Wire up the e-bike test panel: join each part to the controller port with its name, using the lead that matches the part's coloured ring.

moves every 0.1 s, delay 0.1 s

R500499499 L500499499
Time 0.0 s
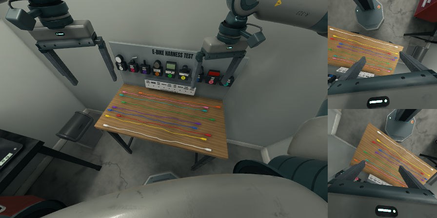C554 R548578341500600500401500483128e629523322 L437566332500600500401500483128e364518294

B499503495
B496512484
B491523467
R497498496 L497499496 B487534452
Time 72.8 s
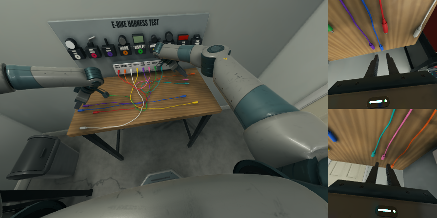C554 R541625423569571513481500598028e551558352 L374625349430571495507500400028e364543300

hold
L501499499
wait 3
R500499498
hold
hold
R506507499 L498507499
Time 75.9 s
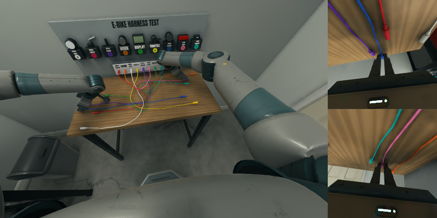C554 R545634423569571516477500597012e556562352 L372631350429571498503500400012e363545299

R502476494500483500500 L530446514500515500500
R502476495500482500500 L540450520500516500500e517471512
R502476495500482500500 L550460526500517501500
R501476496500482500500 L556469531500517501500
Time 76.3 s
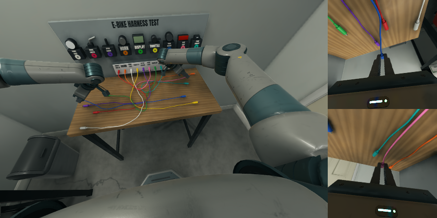C554 R545627422565570528460500592012e566556353 L381615355430571509487500401012e365537300

R500475496500482500500 L560478533500517500500
R500475496500482500500 L562485533500517500500e539491530
R500475496500481500500 L563492533500518500500e542493530
R499475497500481500500 L564496534500518500500e543496529
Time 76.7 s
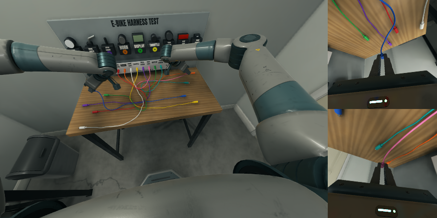C554 R545617421556570543440499580012e579547351 L403607367433571524466500406012e379530311

R499475498499481500500 L564498534500518500500e543500527
R498475499499482500500 L564499534500518500500e542503525
R498475499499482500500 L563499535501518500500e543502523
R497475500500482500500 L563500535501518499500e542503521
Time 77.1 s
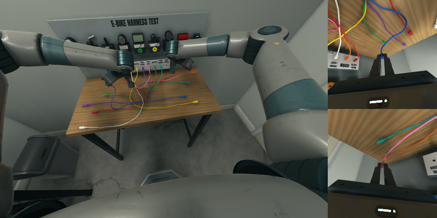C554 R544609420546571554424500565012e588541348 L424607379439570537448499415012e393530320

R497475501500481500500 L564500535501518499500e542503519
R496475502500481500500 L564500534500518499500e541505517
R495476503500481500500 L564501534500518500500e543506516
R494476505500481500500 L563502534500518500500e542506514
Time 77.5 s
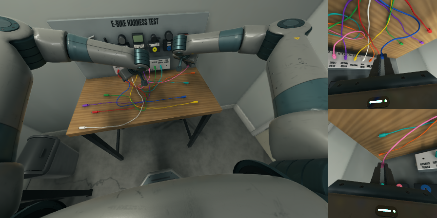C554 R543602421535571561413500549012e595537346 L443607389447571547434499425012e404531324

R493477507500481501500 L563502535501518500500e542508513
R492477508500481501500 L563503535501518499500e540510511
R492479510500481500500 L563503534501518499500e541511510
R491480511501481500500 L563504534501518499500e542513509
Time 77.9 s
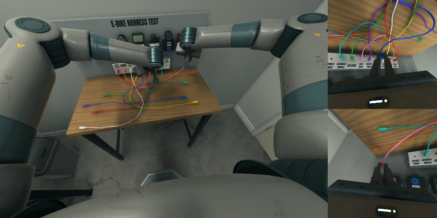C554 R541595424520571567404500529012e602533342 L464609401457571556420499440012e418532329

R491481514501482500500 L563504535501518499500e542512507
R491483515501481500500 L562505536501518499500
R491486517500481500500 L561506538501518500500
R492488519500481500500 L558508540501518500500
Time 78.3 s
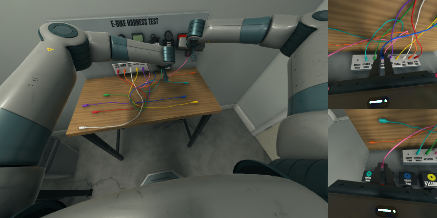C554 R538589430504571571400500505012e608531339 L487611415471571564409499460012e436537332

R492491519500482501500 L553510541501518500500e543525502
R493493520501484501500 L545512541501516499500e541525500
R494496519501487500500 L533513538501513499500
R494498519501491500500 L522513534501509499500
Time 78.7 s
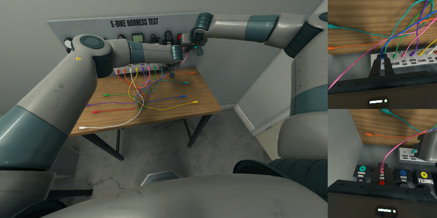C554 R536587436491571570401499488012e610531338 L502615427482571568403499475012e446543332

R494499516 L510511525
R495500513500498500500 L502507518501503500500
L499504509
hold
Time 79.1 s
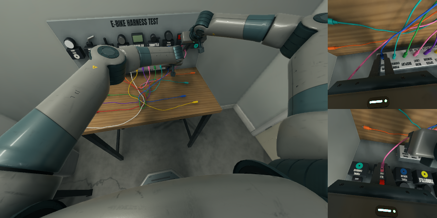C554 R534587441487571569402500482012e608532339 L507618436487571569402500482012e455550331

hold
hold
hold
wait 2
L498499498
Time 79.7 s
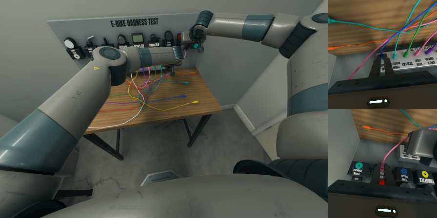C554 R535588442487571569402500482012e608533339 L507619437487571570402499482012e456551331

R498498499 L497499497
R497498499
hold
hold
hold
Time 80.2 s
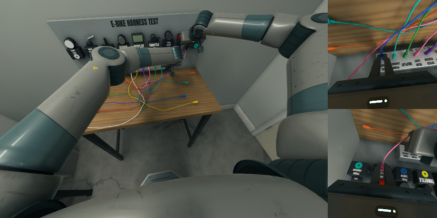C554 R534587442487571569402500482012e607532339 L506619436487571570402500482012e455551331

hold
R499498502 L498498502
R498498506 L497498506
R497498512 L496498512500500499500
R496499516 L496499515
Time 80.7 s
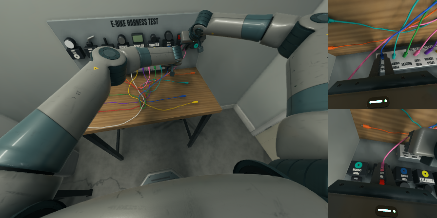C554 R534587443487571569402500482012e606533340 L506619438487571570402499482012e456552331

R496499518 L496499518
R495499520 L495500520
R496499519502500500500 L495500519
hold
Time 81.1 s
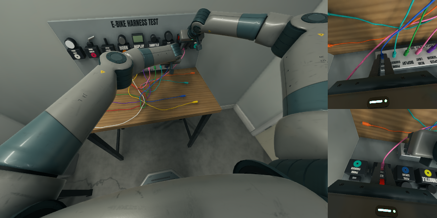C554 R533587448487572568402500482012e602533343 L505619442487572568402500482012e461555332

hold
hold
hold
R498499505 L498499505
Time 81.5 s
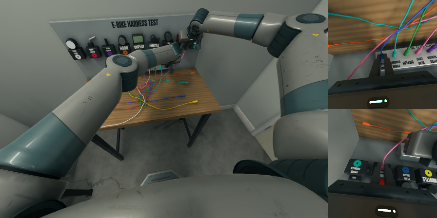C553 R533588450488573567402500482012e600534346 L505619444487573567402499481012e464556332

R500499497 L499499498
R500499495 L499499496
hold
hold
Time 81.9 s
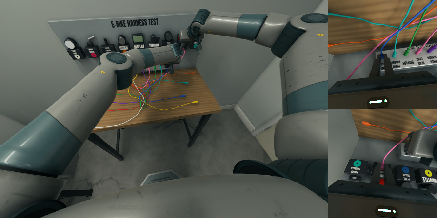C554 R533588446487571569402500482012e604533342 L505619441487571569402500482012e458553331

hold
hold
R499498497500500500516 L498498498500500500516
R499498497
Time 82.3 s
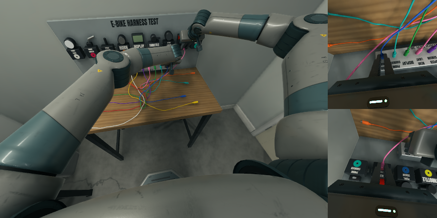C554 R533587446487570570402500482012e605533341 L505619440488571570402500482014e458553331

hold
hold
hold
R499498498
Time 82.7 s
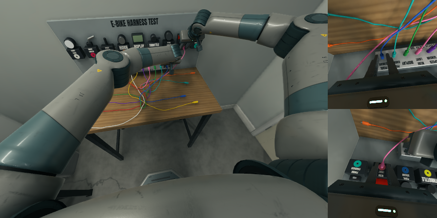C554 R533587446487571570402500482028e605533341 L505619440487571569402500482028e458553331

R499497497 L499496496e504498500
R500494493 L498490491500499500500e497491500
R501491489e501499500 L495481484501498500500e489483502
R504488482500503500500e506494495 L486473472500492500500e479475504
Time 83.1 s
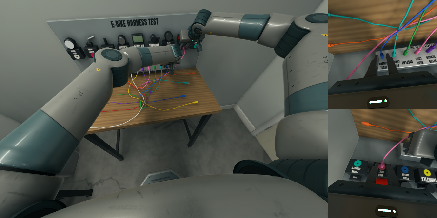C554 R533587444487571570402500482028e606532340 L505617438487571569402500481028e456550331

R506486477500506500500 L477467461500487500500e473469502
R508487472500510500500 L466466454500482500500e471467501
R510490470500512500500 L459469450500480500500e469467499
R512497469500513500500 L453473450500479500500
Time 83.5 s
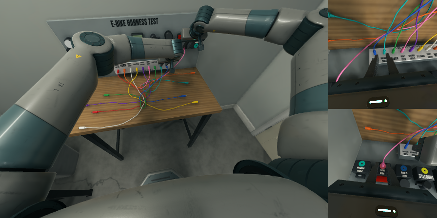C554 R536582436493571571400500491028e609529338 L496606425476570567406500465028e445538332

R514503471500513500500 L449477450499479500500
R515509472500513500500 L447480451499478500500
R515514475500513500500 L446483450499478500500e468482495
R515518478500513499500 L445486450499478500500e470484495
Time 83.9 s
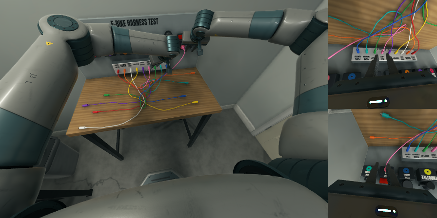C554 R541585427504570571400499506028e612529336 L480599410461571559417501444028e433530331

R515522482500513499500 L444490450499478501500e469487494
R514524487500513500500 L444495449499478501500e468492494
R513527493500513500500 L444500449499478500500e468497494
R512529499499513500500 L444503449499478500500e471493493
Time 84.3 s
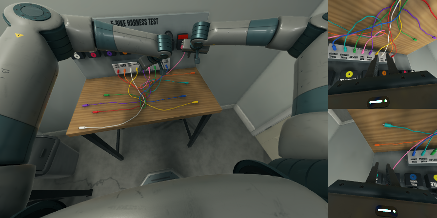C554 R546593423514570570402499521028e611532337 L462597394448571548433501426028e421526328

R510529504499513499500 L445507450499478500500e472488491
R508529508500513500500 L445511450499478500500e478485491
R507527512500513500500 L446515450499478500500e478487491
R507527514500513500500 L446518451500478500500e474495491
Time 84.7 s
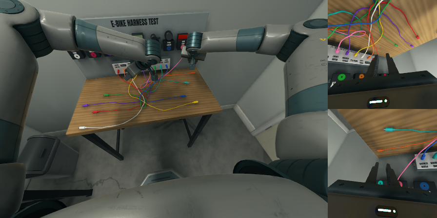C554 R549602425524571567406500534028e608536340 L446600380439571536449501414028e414522326

R506525516500513500500 L447522452500478500500e470506492
R506526517500513499500 L447524453499478500500e466515492
R506525518501513500500 L448526455499478500500e466519492
R507524518501513500500 L448527457499479500500e464520490
